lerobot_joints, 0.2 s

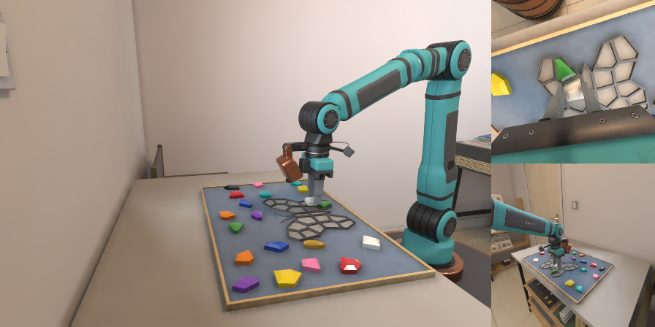R joints -10 3 108 0 69 18, 658 106 48, 0 0 -100, 13 99 0, 33. Camera 1084 787 355, -30 -92 -26, -95 31 0
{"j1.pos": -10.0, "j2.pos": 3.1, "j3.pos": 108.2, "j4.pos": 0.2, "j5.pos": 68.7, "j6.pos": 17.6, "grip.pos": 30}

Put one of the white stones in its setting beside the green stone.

{"j1.pos": -10.0, "j2.pos": 3.5, "j3.pos": 108.8, "j4.pos": 0.2, "j5.pos": 67.8, "j6.pos": 17.7, "grip.pos": 0}
